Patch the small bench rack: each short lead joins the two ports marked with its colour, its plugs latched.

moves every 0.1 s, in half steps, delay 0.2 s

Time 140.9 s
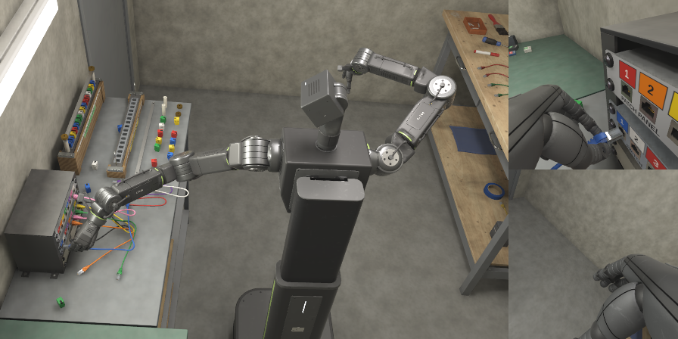C546 R617807678500600500497500600080t513490603i518589604m503590605r489590602l476588586e681762611 L382870510444583499507506600004t513473604i513451605m506463556r492465550l482466545e469838579

L486498499
L486498499
L486498497
L488498497
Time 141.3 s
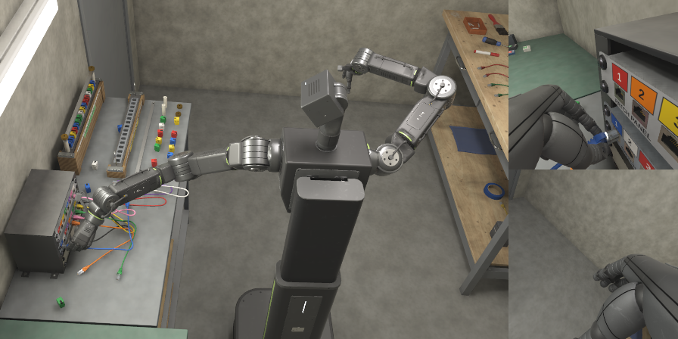C546 R617807678500600500497500600080t513490603i518589604m503590605r489590602l476588586e681762611 L380870510444583500507505600004t513473604i513451605m506463556r492465550l482466545e468837578

L494496498
L504498498
Lt500492498i501507498r500500499
L506500498t500491498i502508498m500500499l500499499
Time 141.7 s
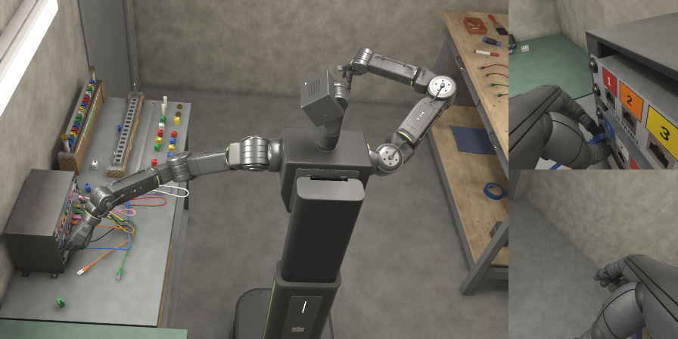C546 R617807678500600500497500600080t513490603i518589604m503590605r489590602l476588586e681762611 L378869510444583500507505600004t513473604i513451605m506463556r492465550l482466545e467836577

Lt499494499i501505499
Lm499500500
Ll500500501
Lt499493498i501506498
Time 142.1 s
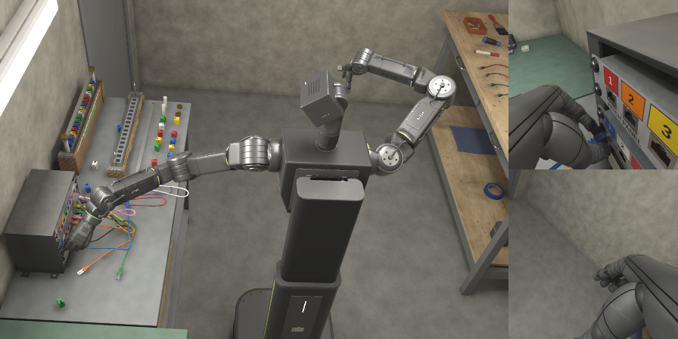C546 R617807678500600500497500600080t513490603i518589604m503590605r489590602l476588586e681762611 L379870510444583500507505600003t513473605i514451606m506463555r492465549l482466544e467836577

Li501507498
L506494498t499496499i500503499l500500499
L510488497t500501500i500499500l500500499
L518478499i500499500
L526466501500502500500t500502500i500498500
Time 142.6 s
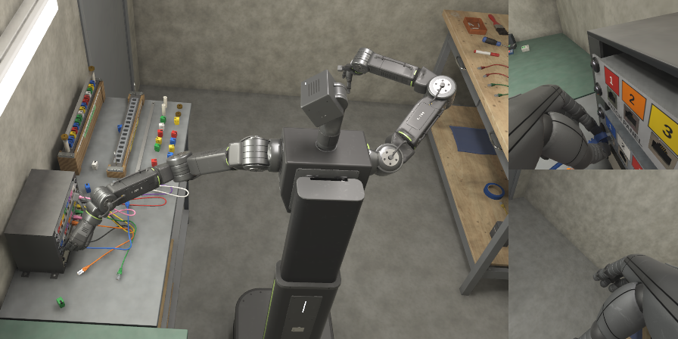C546 R617807678500600500497500600080t513490603i518589604m503590605r489590602l476588586e681762611 L379869510444583500507505600004t514473605i514451606m505463555r492465549l482466545e467836577

L531462510498508500500t500503500i500497500
L531464522498516500500t500504500i499494500m500501502r500501502l500500501
L532466538496526502500t499502500i499496500m500501503r500501504
L535466550494534502500m500501504l501502503
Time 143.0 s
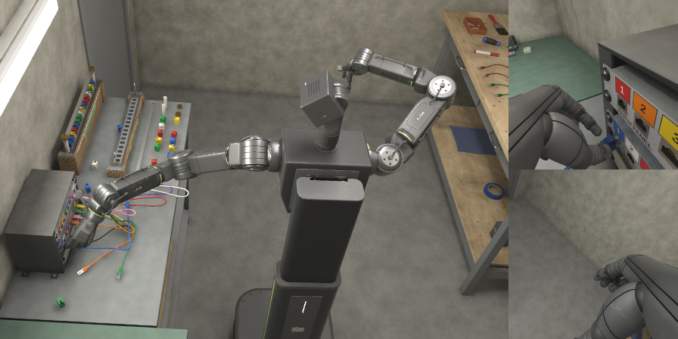C546 R617807678500600500497500600080t513490603i518589604m503590605r489590602l476588586e681762611 L382865511444583500508505600007t513475605i514448606m505463555r492465549l482466544e468836580

L539464560492540502500m500501503r500500503l501502503
L544460566492544502500m500501503l500501502
L544460570492548502500m500500502r500500502l500500501
L544460570492548502500l500500502
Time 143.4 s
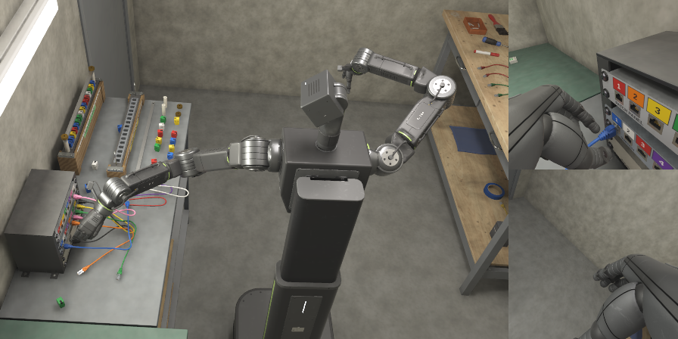C546 R617807678500600500497500600080t513490603i518589604m503590605r489590602l476588586e681762611 L386861517444583506521507597010t513477605i513444606m505464559r492466553l482467546e473839586

L544460572492548502500m500499501
L544460572492548502500m500499501
L544462572492550502500m500499501l500500501
L544466572492550502500
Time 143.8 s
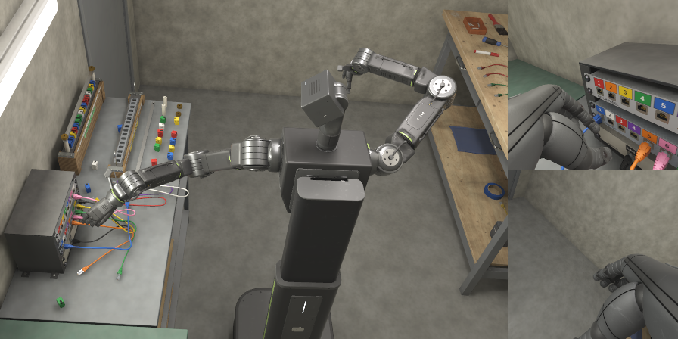C546 R617807678500600500497500600080t513490603i518589604m503590605r489590602l476588586e681762611 L394854530446583517547513587010t513477605i513444606m505464561r492466555l482467549e481845591

L544474570492550502500r500501501
L544488570492548502500
L544504570492548502500
L544518572492548500500
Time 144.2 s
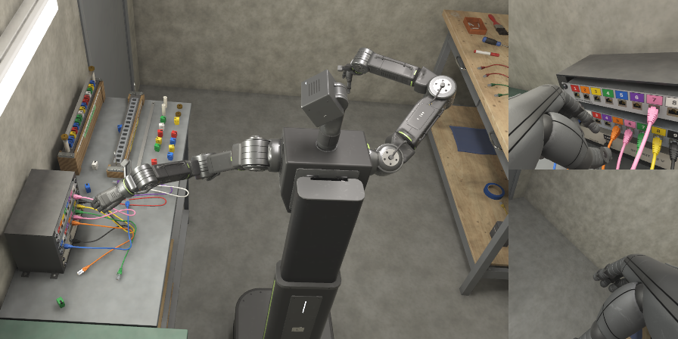C546 R617807678500600500497500600080t513490603i518589604m503590605r489590602l476588586e681762611 L401848542451583526568518571011t513477605i513444606m505464562r492466555l482467550e487849592

L544538572492548500500
L542558572492548500500
L540580568494546502500
L537598564494544502500
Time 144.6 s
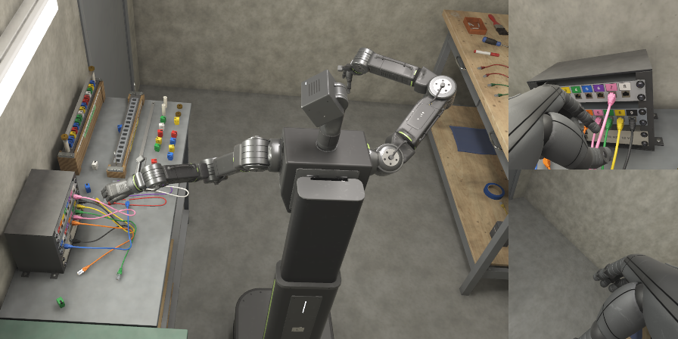C546 R617807678500600500497500600080t513490603i518589604m503590605r489590602l476588586e681762611 L408850554458584534584522550011t513477605i513444606m505464562r492467556l482467550e495854592

L533608552496538502500
L528608541496530500500
L519596527498520500500
L513580515
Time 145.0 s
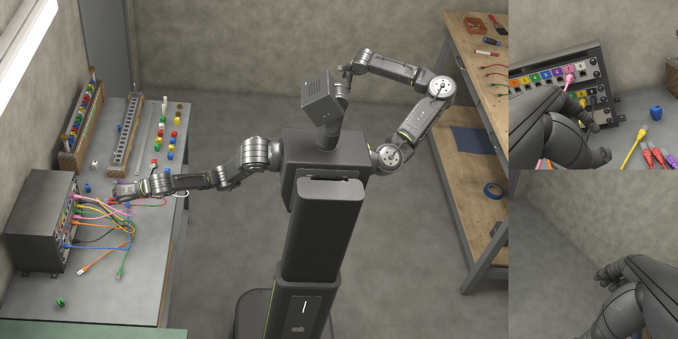C546 R617807678500600500497500600080t513490603i518589604m503590605r489590602l476588586e681762611 L414864565466585540593524527011t513477605i513444606m505464562r492467556l482467550e507861590

L506558506
L504534502500502500500
hold
hold
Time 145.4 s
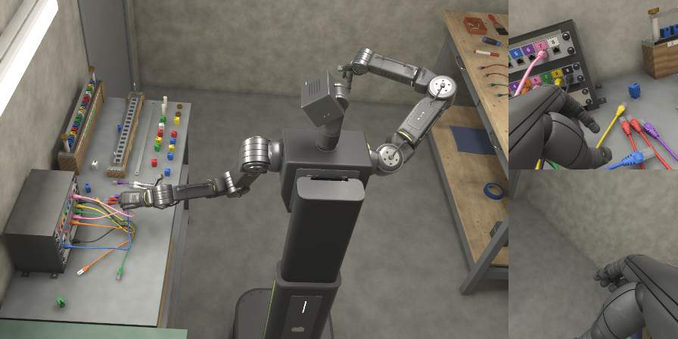C546 R617807678500600500497500600080t513490603i518589604m503590605r489590602l476588586e681762611 L416878569470586542595525518011t513477605i513444606m505464562r492467556l482467550e515864587

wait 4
L500498498
hold
hold
L498510508502502500500
L495522518504502500500
L493534528508504502500
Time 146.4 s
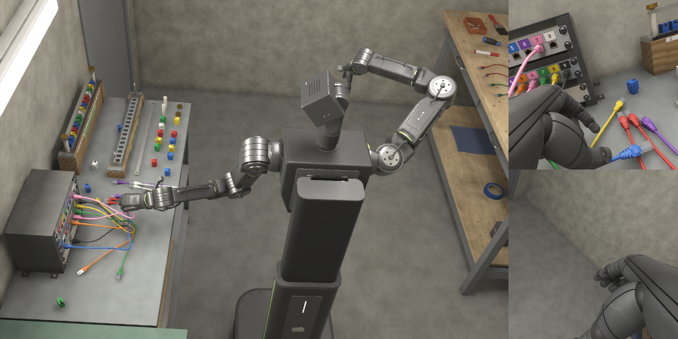C546 R617807678500600500497500600080t513490603i518589604m503590605r489590602l476588586e681762611 L416880569470586542595525518011t513477605i513444606m505464562r492467556l482467550e516865587

L494542534510504501500
L494542534510504501500
L494538530
L493532522504502502500
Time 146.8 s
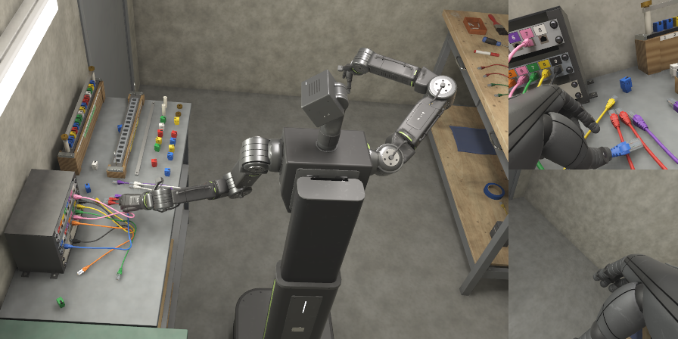C546 R617807678500600500497500600080t513490603i518589604m503590605r489590602l476588586e681762611 L415884573470584545595525517011t513477605i513444606m505464562r492467556l482467550e516865587

L493524516
L494516508
L498508504502500500500
hold
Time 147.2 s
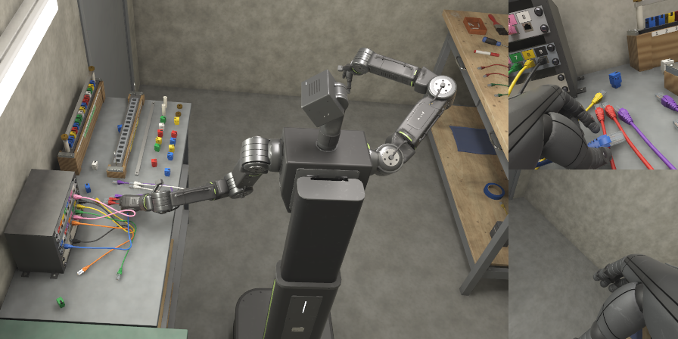C546 R617807678500600500497500600080t513490603i518589604m503590605r489590602l476588586e681762611 L414890577470583548595525517011t513477605i513444606m505464562r492467556l482467550e517865587

Lt500496500i500505500
Lt500494500i500507500
Li501507500
Lt500494500i501507500
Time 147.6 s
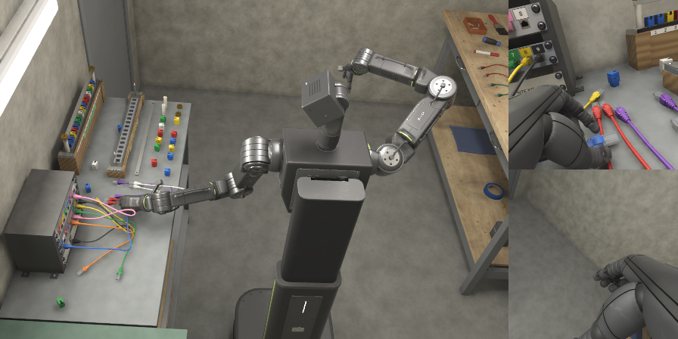C546 R618807678500600500497500600080t513490603i518589604m503590605r489590602l476588586e681762611 L414891578470582548595525517009t513476605i513445606m505464562r492467556l482467550e517865587

Lt500495498i501507498
Lt501485495i503516494m500500498r500500498l500499499
Lt501477491i504524489m500500497l501500498
Lt502474490i504526488r500500497
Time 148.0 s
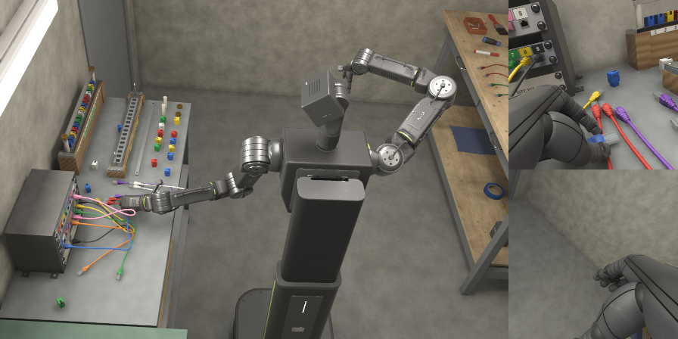C546 R618808678500600500497500600080t513490603i518589604m503590605r489590602l476588586e681762611 L414891578470582548595524517003t513472605i513450607m505463562r492467556l482467550e517865587

L500498498m500500497l501500498e495494512
Lt503476490r500500497l501500498e476472547
Lm500500497e452442583
L498502498i504525488r500500498l500500498e431414606
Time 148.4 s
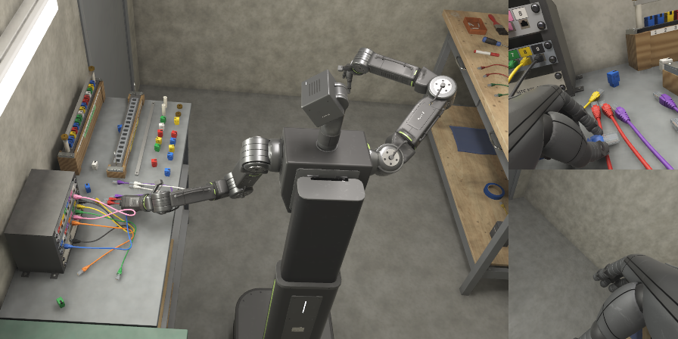C546 R618807678500600500497500600080t513490603i518589604m503590605r489590602l476588586e681762611 L414891578470582548595525517001t513471605i514451606m505463559r492467553l483467548e517865588

Lt502479491i503521490m500500497r500500498l500500498e415394605
Le403380593
Lt502478490m500500498r500500498l500500498e394370574
Le387362552
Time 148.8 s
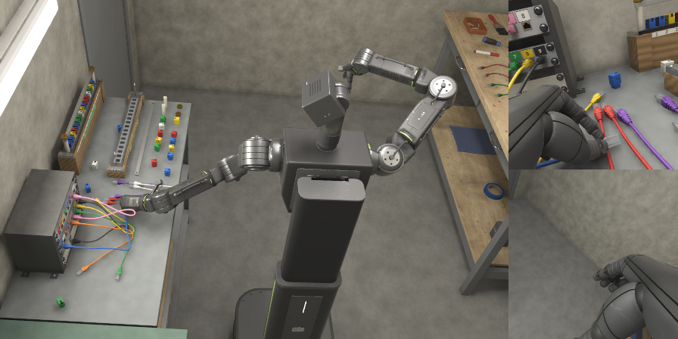C546 R618808678500600500497500600080t513490603i518589604m503590605r489590602l476588586e681762611 L414890578469582548595525517000t513469604i514456605m505463556r492467551l483467546e508854601

Lt502480492i503517492m500499498r499499499l500499499e383358528
Lt501487495i501511495m500499499e380356502
Lt501492498i501505498m500500501r499498500e381358476
Lm500501503r500499501l500500502e383362452
